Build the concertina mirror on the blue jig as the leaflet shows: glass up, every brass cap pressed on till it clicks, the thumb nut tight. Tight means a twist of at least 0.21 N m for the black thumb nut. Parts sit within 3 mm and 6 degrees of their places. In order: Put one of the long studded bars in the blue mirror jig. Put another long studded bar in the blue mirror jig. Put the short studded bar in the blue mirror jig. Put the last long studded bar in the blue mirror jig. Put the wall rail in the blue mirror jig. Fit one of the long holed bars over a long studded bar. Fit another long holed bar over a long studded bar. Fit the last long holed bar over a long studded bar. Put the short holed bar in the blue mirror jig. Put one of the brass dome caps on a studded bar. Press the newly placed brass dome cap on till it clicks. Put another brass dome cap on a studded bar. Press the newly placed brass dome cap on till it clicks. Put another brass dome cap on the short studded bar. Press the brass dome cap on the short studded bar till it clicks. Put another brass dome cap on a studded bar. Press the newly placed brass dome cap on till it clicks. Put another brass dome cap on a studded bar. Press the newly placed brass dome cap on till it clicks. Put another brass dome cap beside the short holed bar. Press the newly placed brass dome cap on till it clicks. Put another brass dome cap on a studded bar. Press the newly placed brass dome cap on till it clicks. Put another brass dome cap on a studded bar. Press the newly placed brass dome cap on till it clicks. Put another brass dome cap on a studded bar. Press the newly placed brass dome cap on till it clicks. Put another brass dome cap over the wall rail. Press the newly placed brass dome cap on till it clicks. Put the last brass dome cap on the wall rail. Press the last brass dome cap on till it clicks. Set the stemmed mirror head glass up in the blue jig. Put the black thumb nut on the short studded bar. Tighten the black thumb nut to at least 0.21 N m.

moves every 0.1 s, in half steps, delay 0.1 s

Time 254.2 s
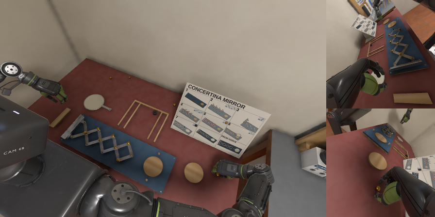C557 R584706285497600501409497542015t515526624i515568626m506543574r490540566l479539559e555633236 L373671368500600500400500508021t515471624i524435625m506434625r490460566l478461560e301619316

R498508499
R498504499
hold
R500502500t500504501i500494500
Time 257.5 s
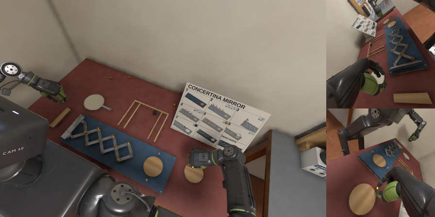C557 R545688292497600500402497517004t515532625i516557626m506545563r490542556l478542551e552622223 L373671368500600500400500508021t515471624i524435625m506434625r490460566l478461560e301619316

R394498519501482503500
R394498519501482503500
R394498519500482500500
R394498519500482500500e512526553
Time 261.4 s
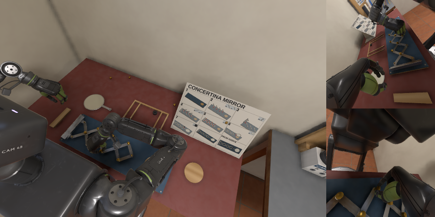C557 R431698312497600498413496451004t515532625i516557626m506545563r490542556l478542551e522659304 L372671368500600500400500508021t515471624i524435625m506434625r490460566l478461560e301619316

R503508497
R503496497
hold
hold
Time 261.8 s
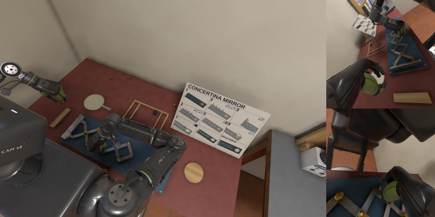C557 R431699312497600498413496451003t515533625i516557626m506545563r490542556l478542551e522659303 L372671368500600500400500508021t515471624i524435625m506434625r490460566l478461560e301619316

hold
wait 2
R501494498
R501492498
hold
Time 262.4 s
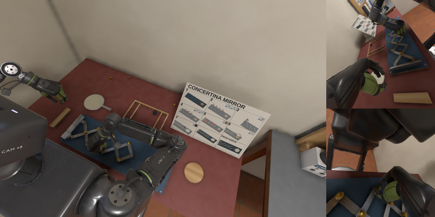C557 R432698312497600498413496451003t516533625i516557626m506545563r490542556l478542551e522659303 L372671368500600500400500508021t515471624i524435625m506434625r490460566l478461560e301619316

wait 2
R501498496
hold
R501502496
R501506498
R501508498
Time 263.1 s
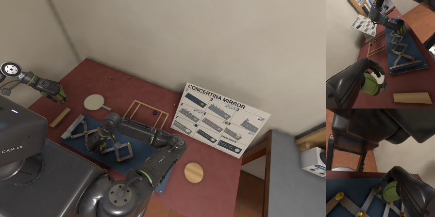C557 R431698312497600498413496451003t516533625i516557626m506545563r490542556l478542551e522659303 L372671368500600500400500508021t515471624i524435625m506434625r490460566l478461560e301619316

R501506498
R501506496
R501506496
R501504498
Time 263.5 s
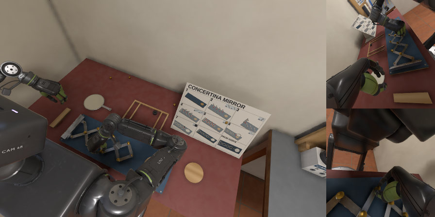C557 R432700312497600498413496451003t516532625i516557626m506545563r490542556l478542551e522660303 L373671368500600500400500508021t515471624i524435625m506434625r490460566l478461560e301619316

R501502498
hold
hold
Rt500505499i501495499
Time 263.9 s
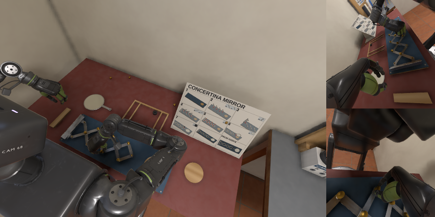C557 R432700312497600498413496451003t516532625i516557626m506545563r490542556l478542551e522660303 L373671368500600500400500508021t515471624i524435625m506434625r490460566l478461560e301619316

R501500498t500499500i500499500
Rt500498500i500502500
Rt500496500i499504500
R501502498t500495499i499508499m500500502r500499502l500499501
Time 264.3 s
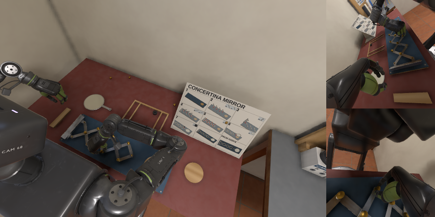C557 R432700312497600498413496451005t516531625i516558626m506545563r490542556l478542551e522660303 L372671368500600500400500508021t515471624i524435625m506434625r490460566l478461560e301619316

Rt499495499m500497504r501497503l500500503
Ri500504500m500500505r500499506l501498505
Ri500501500m500500504r500499504l500499503
Rm500499504r500500503l501497504
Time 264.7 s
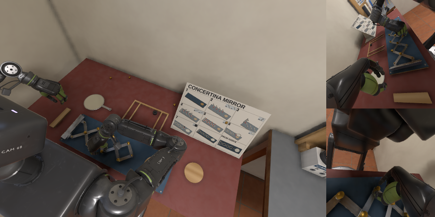C557 R431700312497600498413497451011t516528624i515565625m507543566r490540559l478541554e522660303 L372671368500600500400500508021t515471624i524435625m506434625r490460566l478461560e301619316

R501498498t499498501m500500506r500500502
R503492499r500500502l501499503
R504484499t499498501r500500502
R509478503t500503500m500500502r500500502
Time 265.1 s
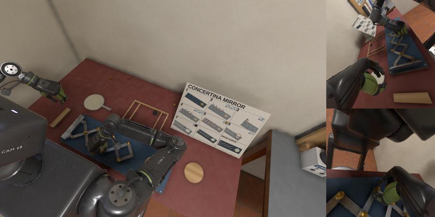C557 R432700312497600498413497451013t515526624i516565625m507543572r490540563l479538558e522660303 L372671368500600500400500508021t515471624i524435625m506434625r490460566l478461560e301619316

R518480508r500500502l500501501
R522488510
R518496508t500502500
R513500506
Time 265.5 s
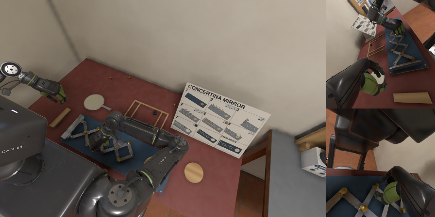C557 R435697314497600498413496451011t515528624i516565625m507543574r490540565l479539559e524658302 L372671368500600500400500508021t515471624i524435625m506434625r490460566l478461560e301619316

R506502502
R503504499
R501508498
R501512498i499500500
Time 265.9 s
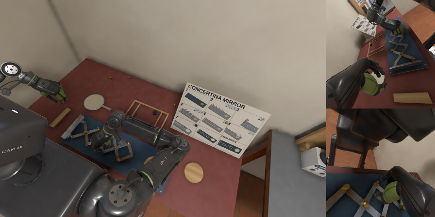C557 R436697315497600498413496451010t515529624i516564625m507543574r490540566l479539559e525658302 L373671368500600500400500508021t515471624i524435625m506434625r490460566l478461560e301619316

R503516497
R503516499
hold
hold
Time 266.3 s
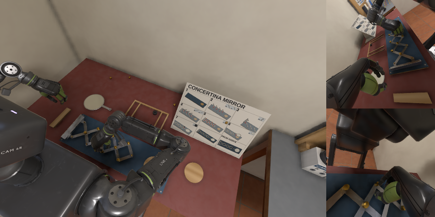C557 R436697314496600498413495451009t515529625i515562624m507543574r490540566l479539559e525658302 L372671368500600500400500508021t515471624i524435625m506434625r490460566l478461560e301619316

Ri499503502
hold
Ri499504502 Lt500502500i500497501m500501500
R504516499 Lt499510502i498488503m500507496
Lt499524502i496474502m499518478
Ri499505502 Lt500534500i493466499m500520461
Ri499506502 Lt501531497i494471496m500514460
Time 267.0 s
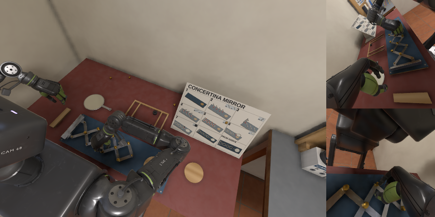C557 R436697314495600498413495451008t515529625i515562625m507543574r490540566l479539559e525658302 L372671368500600500400500508033t515481626i523423628m506443619r490460566l478461560e301619316

Lt501520496i495483496m501505474
Ri499507501 Li497494498
Ri499508501 Lm500500494
hold
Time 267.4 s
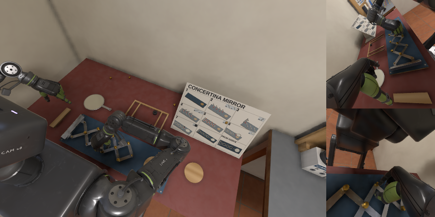C557 R436697314495600498413495451008t515529625i515562626m507543574r490540566l479539559e525658302 L372671368500600500400500508071t515511623i516394624m506457578r490460566l478461560e301619316

R504510499i498508501 L508500509500498500500t500484502i500511502
R504500499 L516504527500494500500
R505482498501504496500 L527508545500488500500t500485501i500512501
R508464494501512498500i499506501 L536510561500482500500t500491500i500511500
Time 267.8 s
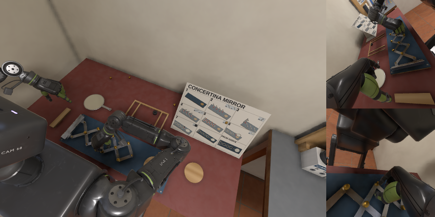C557 R436697315496600498413496451010t515529625i515565625m507543574r490540566l479539559e525658302 L374672370500600500400500506056t516501625i515403626m506457575r490460566l478461560e302619318

R529452491501520498500i500498500 L543512572500478500500t500491499i500511499
R556452485501526498500i501495499 L547514579503474499500t500489500i500511500
R579460478500530500500 L548516582503474499500t500489500i500512500
R593470475500534500500 L550514583503474499500t500490500i500512500
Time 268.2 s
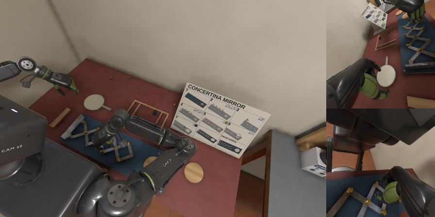C557 R442689314498600499407497463011t515529625i514568626m507543574r490540566l479539559e532653298 L382675386501600500401501490037t516489624i515416625m506457575r490460566l478461560e307620332

R599478475501536498500i500498500 L550514583501474498500t500491500i500512500
R602480474501536498500i500499500 L547516584501474498500t500492500i500505500
R602482474498536499500e557448370 L545518585502472501500t500498500i500505500e551504560
R601482476498536499500 L547516586502472501500t500497500
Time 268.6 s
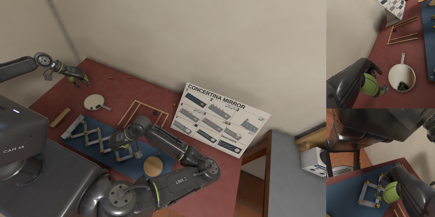C557 R463683309498600500401498489010t515529625i515565626m507543574r490540566l479539559e549646274 L392679405502600499404501471019t515478625i515429626m506457575r490460566l478461560e317623346

R601480476501536498500 L549514586503474499500t500497499i500506499m500500499r500500499l500499499
R602480474501536498500 L547516584503474499500t500499500i499500500r501500500l500499500
R604480474499536497500 L547516584504474499500t500495499i500504499r500500499l501500499
R602482474498536499500 L547516586503472499500t499500500i499499500m500500501r500500501l501500501
